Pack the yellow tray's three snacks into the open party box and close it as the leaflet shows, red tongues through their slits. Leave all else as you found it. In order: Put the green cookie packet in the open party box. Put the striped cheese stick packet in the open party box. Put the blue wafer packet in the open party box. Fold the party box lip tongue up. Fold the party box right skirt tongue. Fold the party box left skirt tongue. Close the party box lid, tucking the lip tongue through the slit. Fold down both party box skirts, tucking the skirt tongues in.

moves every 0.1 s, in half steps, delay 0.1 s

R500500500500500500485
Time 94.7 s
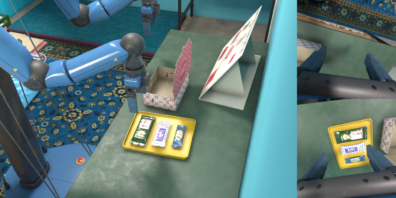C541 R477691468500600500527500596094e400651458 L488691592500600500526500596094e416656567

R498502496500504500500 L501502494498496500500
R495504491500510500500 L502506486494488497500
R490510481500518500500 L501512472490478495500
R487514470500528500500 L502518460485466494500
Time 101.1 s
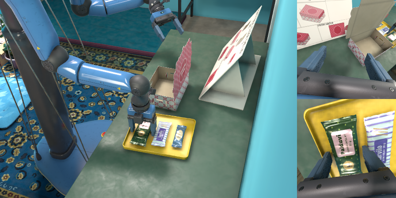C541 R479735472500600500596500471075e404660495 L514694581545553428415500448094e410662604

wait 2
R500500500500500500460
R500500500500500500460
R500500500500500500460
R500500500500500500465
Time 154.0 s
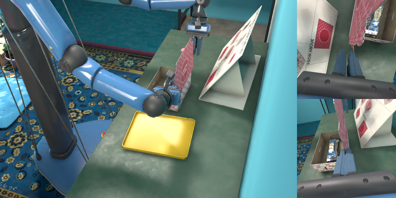C541 R512701496533542585594497465001e425652481 L538705558491594467407504537010e465646594

L500500500
hold
L502500498
L502500496
L501500494
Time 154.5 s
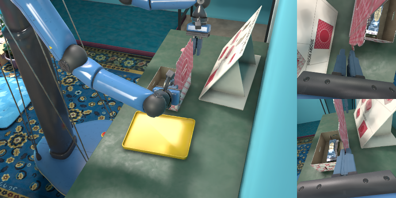C541 R512701496533542585594497465001e425652481 L538705558491594467407504537010e466646594

L499500492
L495500491500502500500
L493498493
L491498493
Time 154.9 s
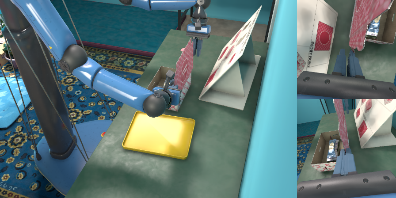C541 R512701496533542585594497465001e425652481 L538705556490594467407503537010e465646593

L491500493
L491500491
L491500489
L493498487
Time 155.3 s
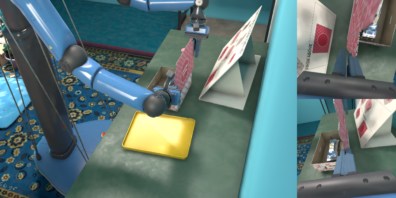C541 R512701496533542585594497465001e424652481 L536705554490594467407503537010e464647592

L493498487
L495498487
L497500492
L498500496
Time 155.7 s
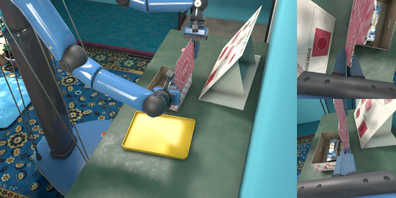C541 R512701496533542585594497465001e425652481 L535705552490594467407504538010e463647592

hold
L500500500500500500490
hold
hold
hold
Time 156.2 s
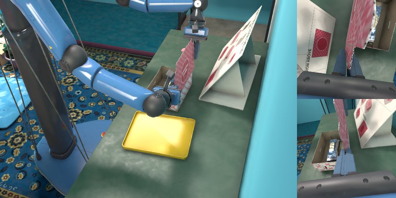C541 R512701496533542585594497465001e424652481 L535705551490594467407503538006e463647591

hold
hold
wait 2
L500498500500500500523
hold
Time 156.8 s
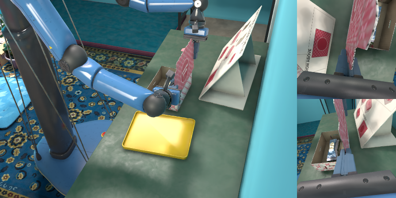C541 R512701496533542585594497465001e424652481 L535705551490594467407503538005e463647591

hold
hold
hold
hold
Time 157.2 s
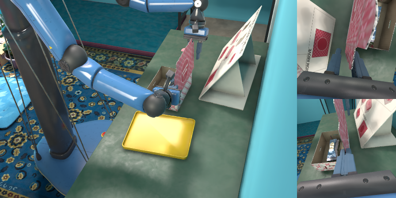C541 R512701496533542585594497465001e425652481 L535705551490594467407503538028e463647591

L500498504500498500500
L503494510498496500500
L506490519498492500500
L509486525500490500500
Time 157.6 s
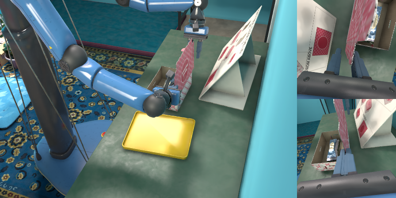C541 R512701496533542585594497465001e425652481 L535704554491594466406504534028e463648593

L509486527500490500500
L508488523500492500500
L503494512500496500500
L502496504
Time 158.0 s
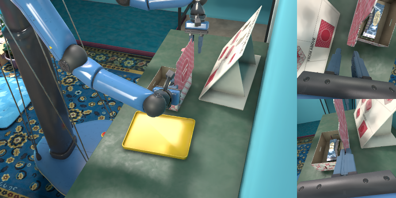C541 R512701496533542585594497465001e425652481 L537701558493594466404504529028e463648594

hold
hold
hold
R496500502498500496500 L494496503500502498500
R494500503495500491500 L483492506501506494500
